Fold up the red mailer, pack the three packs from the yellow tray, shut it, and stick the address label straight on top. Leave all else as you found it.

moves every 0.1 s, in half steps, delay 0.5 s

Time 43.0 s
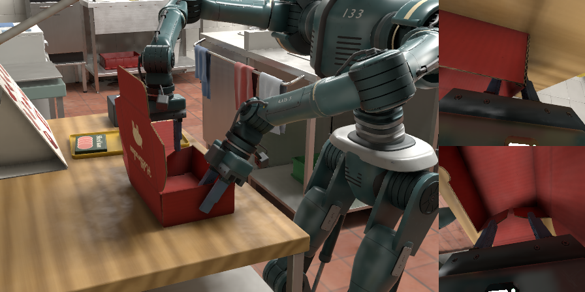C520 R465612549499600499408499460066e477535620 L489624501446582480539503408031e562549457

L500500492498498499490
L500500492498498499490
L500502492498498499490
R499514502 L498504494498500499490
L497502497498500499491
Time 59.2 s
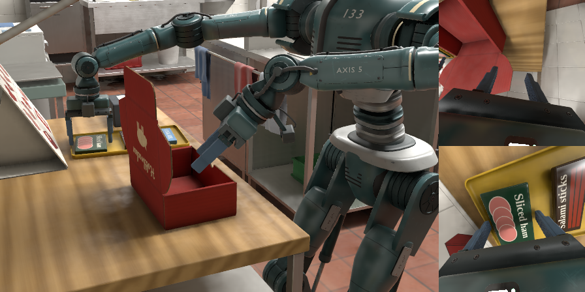C520 R410627608498600500598502522094e478554635 L490590477432573509489502401058e596539444

hold
R509514502502500493497
hold
hold
hold
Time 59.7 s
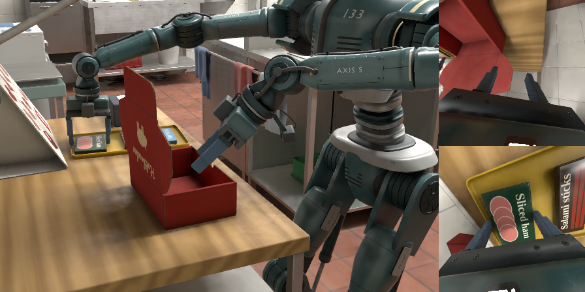C520 R409627607496600499598504522086e478554635 L490590477432573509490502401058e596539444

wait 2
R509500504
R513480503 L498500501
R526434504
R542392502499498498500
R569396495499496498500
R592422489499494498500e529456581
R607446474501492498500e530464567
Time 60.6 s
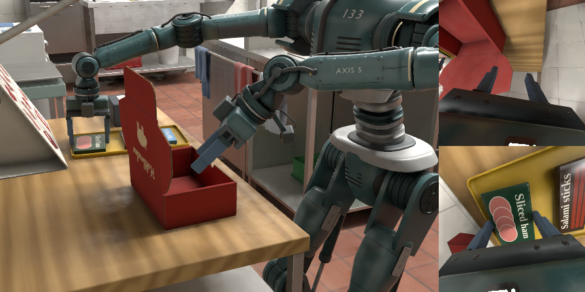C520 R409627607497600500598503522085e478554635 L489590477432573509490502401058e596539444

R619464457499492498500 Le500494500
R622478435499492498500
R616488420499492498500
R604496407500490500500
R593502397500490500500
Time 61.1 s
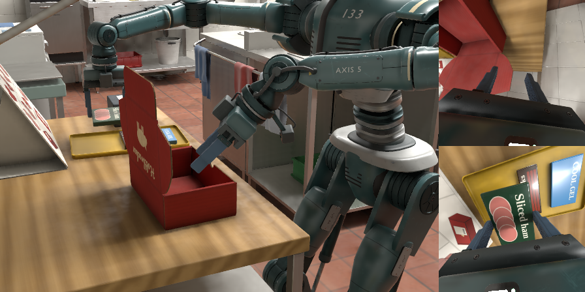C520 R426605606499600500597501525085e483542653 L489590477432573509489502401058e596539444

R582504386499492498500e470490423
R572506380499492498500
R561506375499492498500
R551506371500492500500
R544504367500492500500e488502375
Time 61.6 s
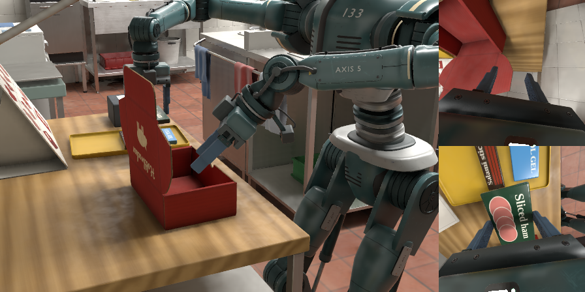C520 R456601586498600500594501533085e485538657 L489590477432573509490502401058e596539444

R535502365498492501500e500500372
R529502364e512504371
R523502366e524508370
R513500406
R504498460
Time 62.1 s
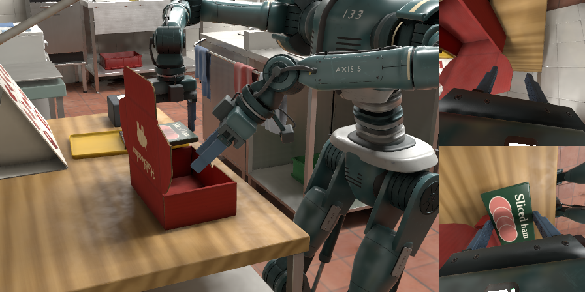C520 R473603553499600501592500540085e478538631 L489590477432573509490502401058e596539444

hold
hold
hold
hold
R500544500
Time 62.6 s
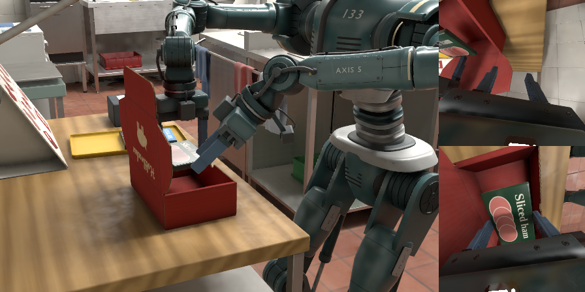C520 R479603523499600501591500542085e481539598 L489590476432573509490502401058e596539444

R500586500
R500608500e503552489
R498598501
R500570500
R500538500
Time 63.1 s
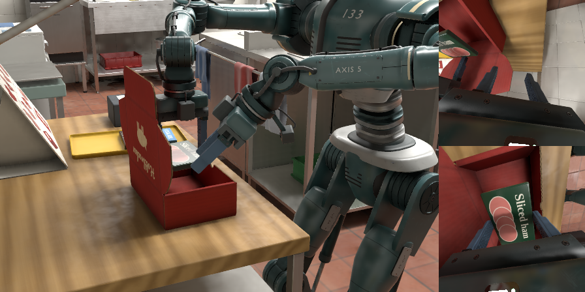C520 R479603523499600500591501542085e481539597 L489590477432573509490502401058e596539444

R500514500
R500510500500500500509
hold
hold
hold
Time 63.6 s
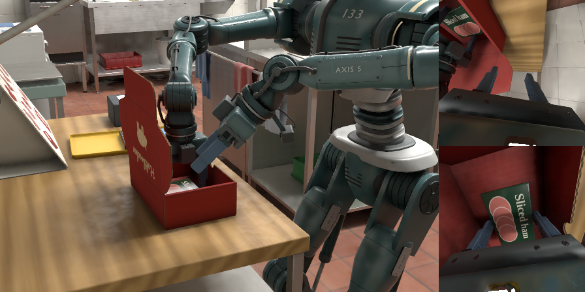C520 R478627523499600500591501542085e482551595 L489590477432573509490502401058e596539444

hold
hold
hold
R500478500
R500454500
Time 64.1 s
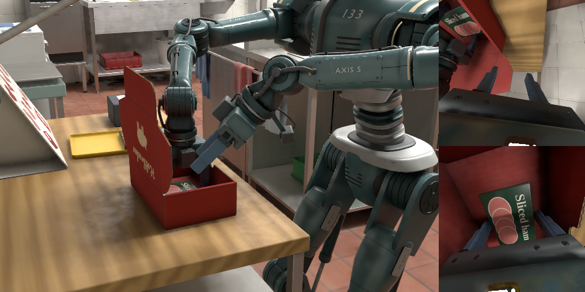C520 R478629523499600500591501542094e482553595 L489590477432573509490502401058e596539444

R500438500
R501434502e495462505
R500428500e498456507
R498430509502500499485e497458513
R492450558
R488472613
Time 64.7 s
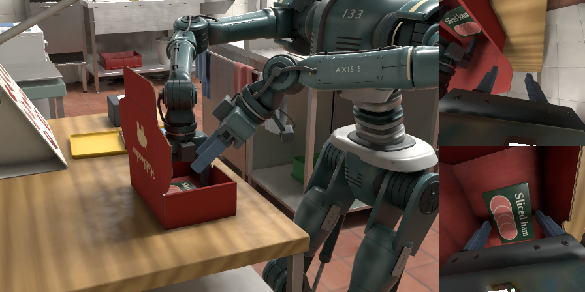C520 R478626523499600500591501542094e482550595 L489590477432573509490502401058e596539444

R483484641499502498500
R481488643499504498500e492486643
R478490640500508500500e506488641
R475492641500508500500e519494638
R473496643502510499500e531504637
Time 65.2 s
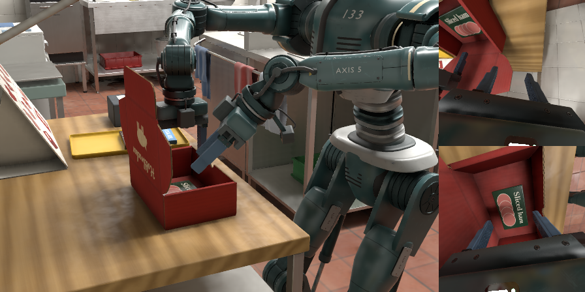C520 R478607527499600501591501542081e480540602 L489590476432573509490502401058e596539444

R471498642502510499500e544504629
R470500640502510499500
R468504639501510498500
R466512639502508499500
R465524635500508500500
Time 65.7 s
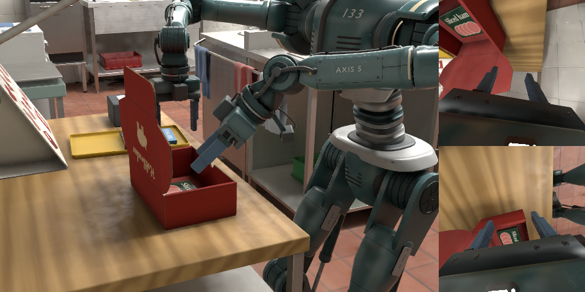C520 R473603561499600500592501538079e479537639 L489590477432573509489502401058e596539444

R468544618500506500500e558518565
R473560594502504499500
R483548556
R494522524
R497504505
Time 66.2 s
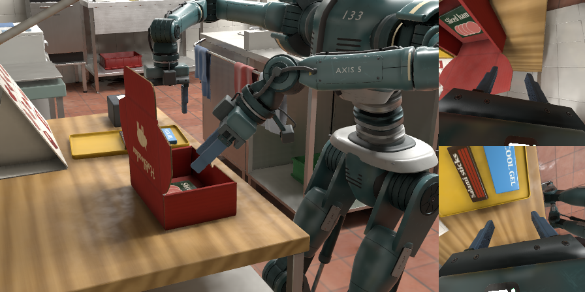C520 R464604602499600500596501529079e494541671 L489590477432573509489502401058e596539444

hold
hold
R500500500
hold
hold
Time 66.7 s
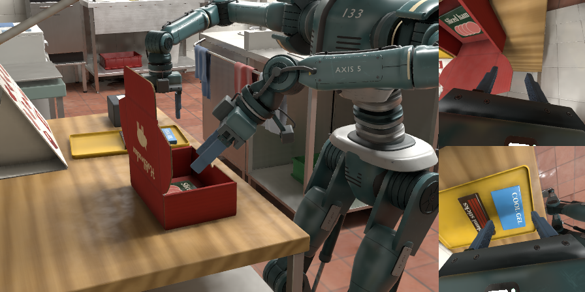C520 R459615623500600500596500527079e504545681 L489590477432573509490502401058e596539444

R496530501500502500500
R492556502
R496562501
R498550499
R500534500
R500518500
R500508500
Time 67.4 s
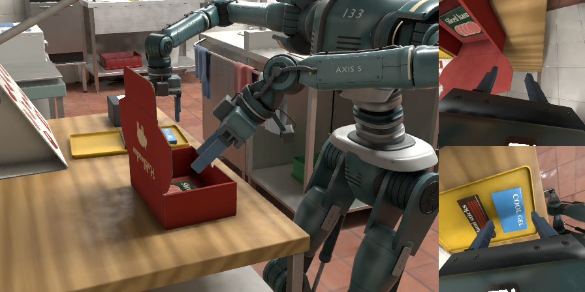C520 R458619623500600501597500525079e503545681 L489590477432573509490502401058e596539444

hold
hold
R500498500500500500497
R500498500500500500496
hold
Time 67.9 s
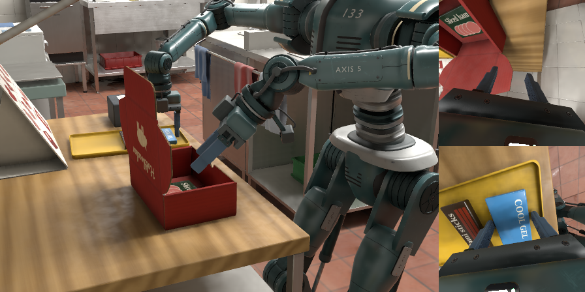C520 R457629623500600500597500526079e501547679 L489590477432573509490502401058e596539444

R500500500500500500497
hold
R500500500500500500497
hold
R500500500500500500497
hold
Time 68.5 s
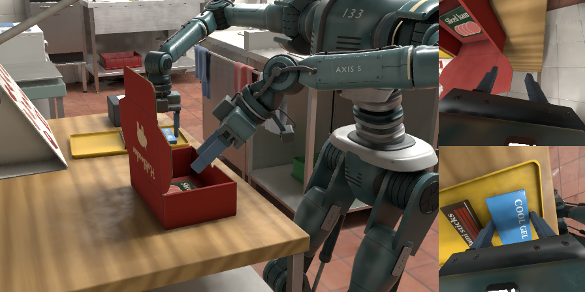C520 R457629623500600500597500526075e501547679 L489590477432573509490502401058e596539444

hold
R500500500500500500496
R500500500500500500508
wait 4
R500486500
R501466498
R503424487
R509392471
R519394437500496500500e483472482 Le502500499
R527418406500492500500
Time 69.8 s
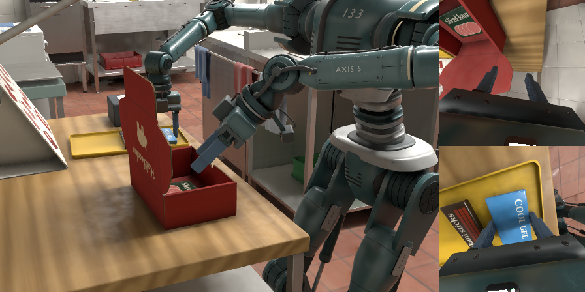C520 R457629623500600500597500526070e501547679 L489590477432573509490502401058e596539444

R532448384500492500500
R533472374500492500500
R532488370500492500500e435480401
R532498368499492498500e441480393
R530502368498492499500e450488387
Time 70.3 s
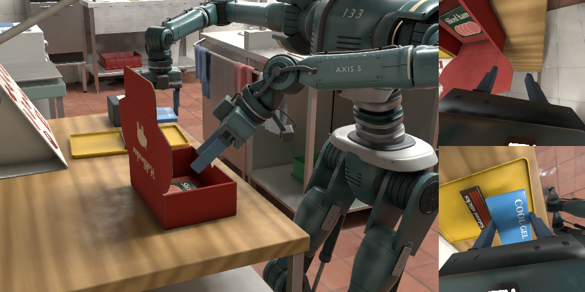C520 R460609616499600500596501527070e501543679 L489590477432573509490502401058e596539444

R530506368498492501500e459494382
R527506367498492501500e469494372
R525506365498492501500
R523506366498492501500
R521506366500494500500
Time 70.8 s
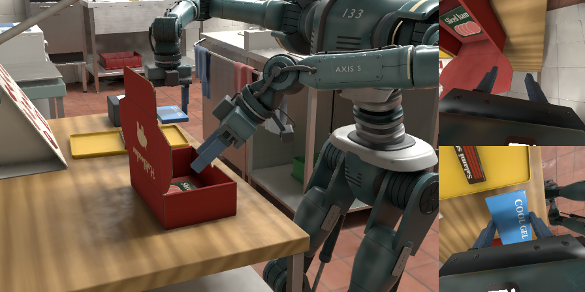C520 R468601583499600501594500534070e485537656 L489590477432573509490502401058e596539444

R517502365e516506364
R515502374498498501500e526506376
R509500421
R501500473
hold
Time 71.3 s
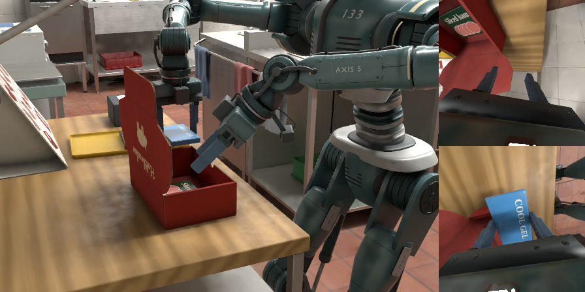C520 R475603547500600501591500541070e477537622 L489590477432573509490502401058e596539444

hold
hold
hold
R498536501
R498574501
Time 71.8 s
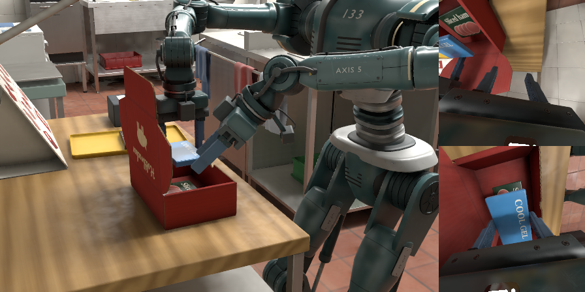C520 R479603522500600500591500542070e481539597 L489590477432573509490502401058e596539444

R500592500
R500584500
R501560502e503526495
R500534500
R500514500
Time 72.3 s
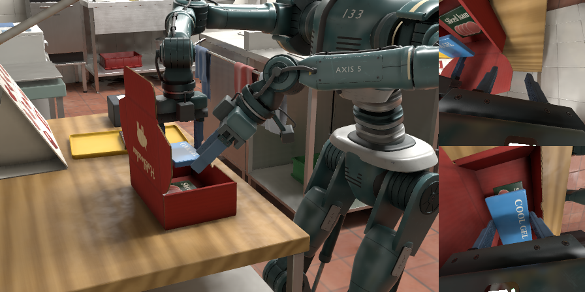C520 R478606523500600500591500542070e481540597 L489590477432573509490502401058e596539444

R500506500501500502510
R500502500500500500509
R502500499500500500500
R500500500
hold
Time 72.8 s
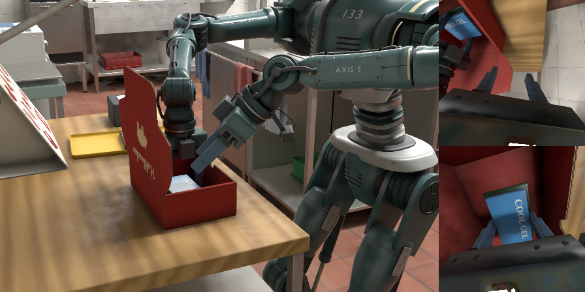C520 R478624523500600500591500542070e482550595 L489590477432573509490502401058e596539444

hold
hold
R500478500
R500452500
R500420500
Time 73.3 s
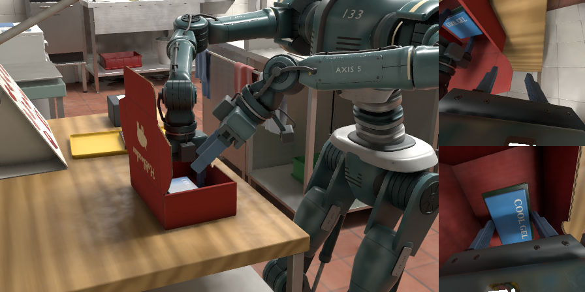C520 R478626523499600500591501542079e482551595 L489590477432573509490502401058e596539444

R498406509500500500480e494448518
R486426557e483454560
R473464612e475468610
R466484639501502498500
R462488640501504498500
R457490637500506500500
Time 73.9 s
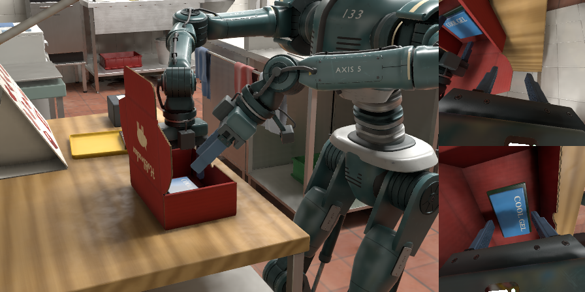C520 R478616523499600500591501542079e481546596 L489590477432573509490502401058e596539444

R453492638500506500500e516498632
R449496637502506499500e525498620
R446498634502508499500e532502607
R440500629502508499500e538506600
R436504626502508499500e538510583
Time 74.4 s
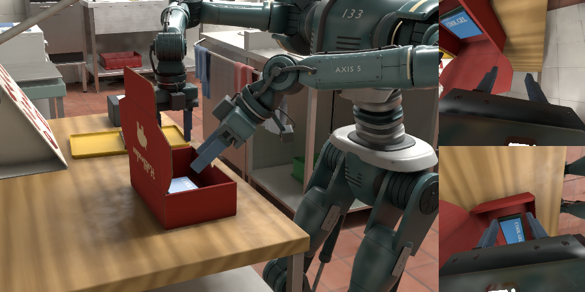C520 R473605546499600500591501541059e477538624 L489590477432573509489502401058e596539444

R426510622502508499500e536512569
R422520615500508500500e530512550
R428544597
R437562574
R460550544
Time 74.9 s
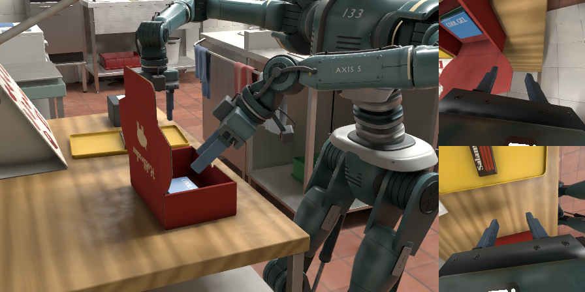C520 R457603585499600500594501535059e484539655 L489590477432573509489502401058e596539444

R482522517
R496504501501502502500
hold
hold
hold
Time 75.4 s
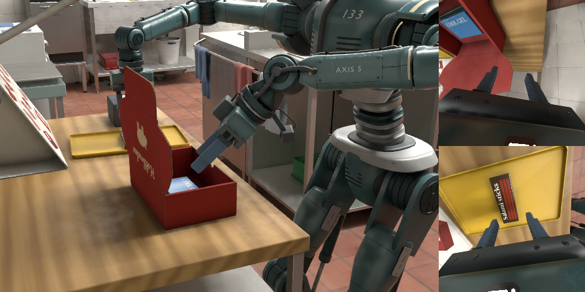C520 R439612614500600500595500530059e490543667 L489590477432573509490502401058e596539444

R497530503
R493556506500502500500
R496562507
R499550502
R502534499
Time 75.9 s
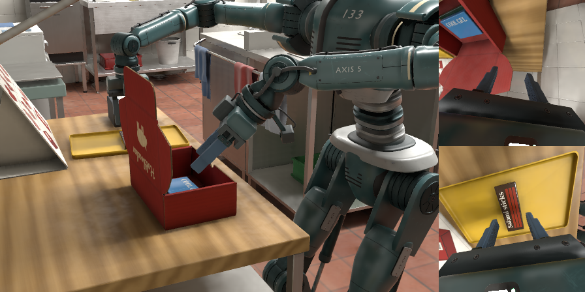C520 R436615616499600500596501529059e490544666 L489590477432573509490502401058e596539444

R500520500
R500508500
R500502500
R500500500500500500497
hold
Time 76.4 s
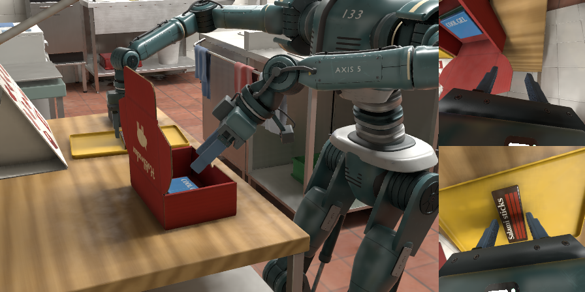C520 R435626617499600500596501528059e489548665 L489590477432573509490502401058e596539444

R500500500500500500497
hold
R500498500500500500497
hold
R500500500500500500497
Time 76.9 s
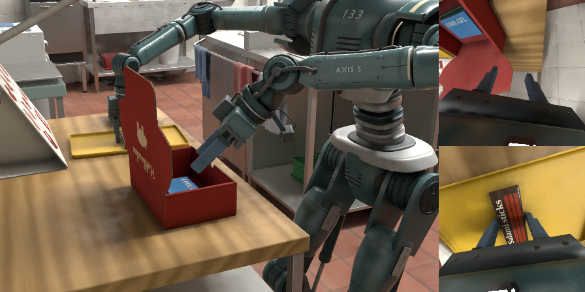C520 R436629617499600500596501528059e489549664 L489590477432573509490502401058e596539444

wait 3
R500486500e501486502
R501464498
R510422489
R523392477
R543392452500496500500
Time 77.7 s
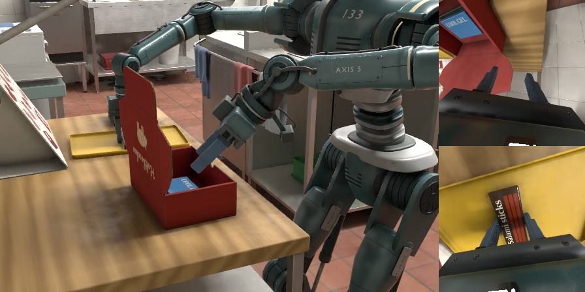C520 R436629617499600500596501528050e489549664 L489590477432573509490502401058e596539444

R561416424500494500500
R570448403502494499500e482476470
R572472388502494499500e470480448
R570490381499492498500e464486431
R565498378499492498500e462490419
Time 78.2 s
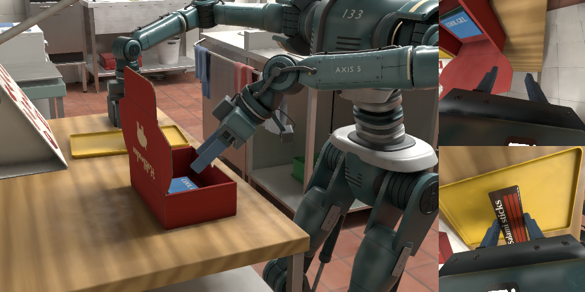C520 R437617615499600500596501528050e490544667 L489590477432573509490502401058e596539444

R559504375499494498500e463492404
R554506372500494500500e468492393
R551506369498492501500e475496387
R547506370498492501500e483502378
R541506370e493504376
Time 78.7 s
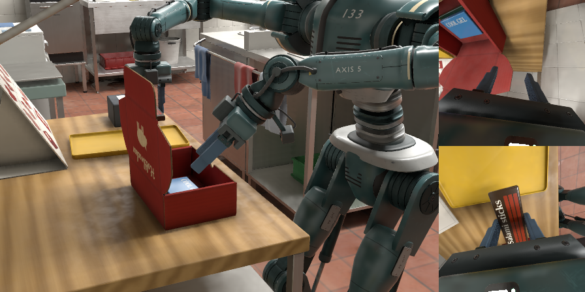C520 R456601588499600501594501534050e485538657 L489590477432573509490502401058e596539444

R538506368500496500500e504506373
R534502367e516508372
R529500375498498501500e525512382
R519500421e520506427
R506500474
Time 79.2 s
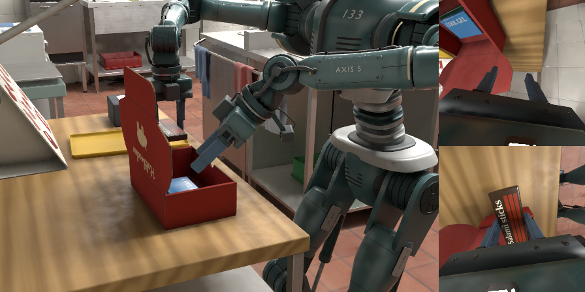C520 R470602554499600501592501540050e477537628 L489590477432573509490502401058e596539444

hold
hold
hold
hold
R498530501
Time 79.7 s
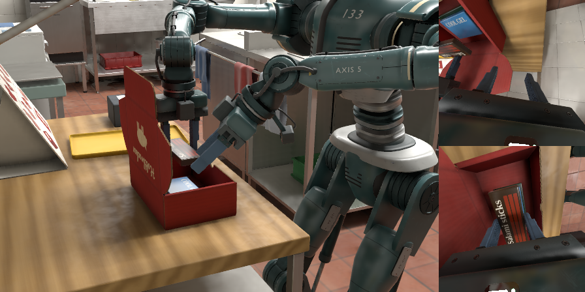C520 R479603523499600501591500542050e481539597 L489590476432573509490502401058e596539444

R500562500
R501576502
R500570500
R500552500
R502532499
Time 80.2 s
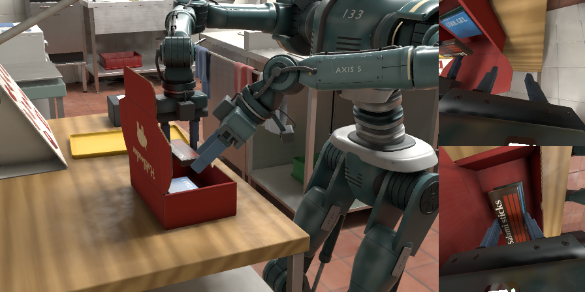C520 R478603523499600500591501542050e481539597 L489590477432573509490502401058e596539444

R500514500e501504496
R500508500500500500509e501498496
hold
hold
hold
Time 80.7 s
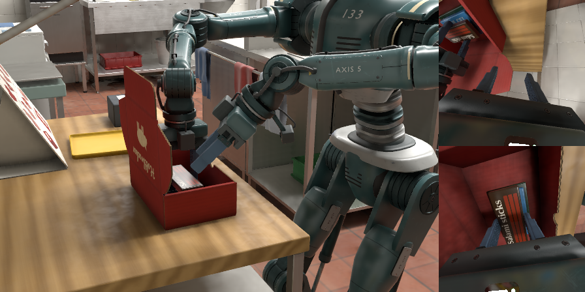C520 R478620523499600500591501542050e481548596 L489590477432573509490502401058e596539444

hold
hold
R500478500
R500454500
R500432500
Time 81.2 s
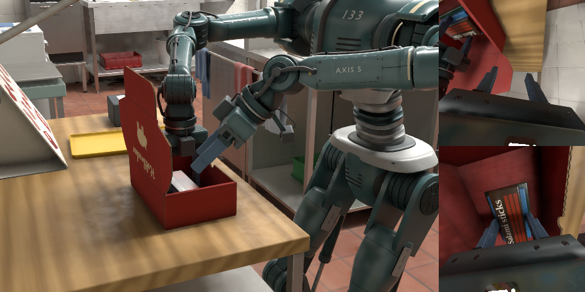C520 R478622523499600500591501542059e482549595 L489590477432573509490502401058e596539444

R502426506
R505438528499504498500e491462535
R510460553497512497500e484472564
R505476567489538488500e480486590
R497482569478564481500e482498614
R490484567474578478500
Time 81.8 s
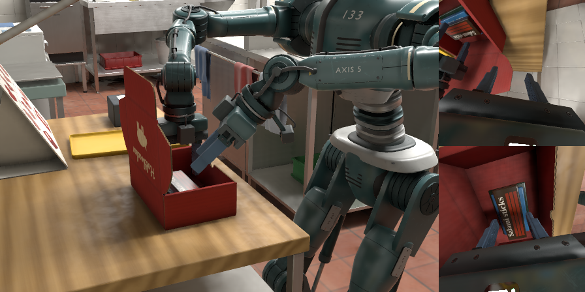C520 R478614523499600500591501542059e481544596 L489590477432573509490502401058e596539444

R484486564474582478500
R477486564476582477500
R473488563476582477500
R466488560474582478500e531510610
R459488558474580478500e537508604 Le500498500
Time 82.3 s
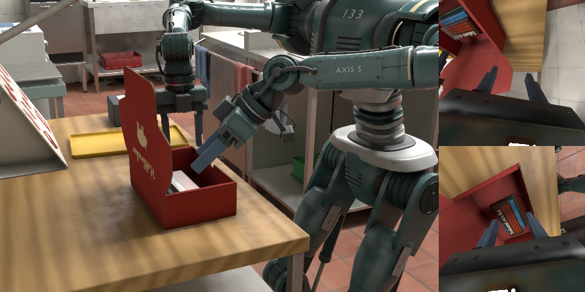C520 R479603534504600493597498524059e477539616 L489590477432573509489502401058e596539444

R452488554474580478500e541510593
R445490551476580477500 L496500499
R437492545476580477500 L484504496
R429488535474582478500 L467500494498500501500
R422490518474582478500 L460500498499500502500
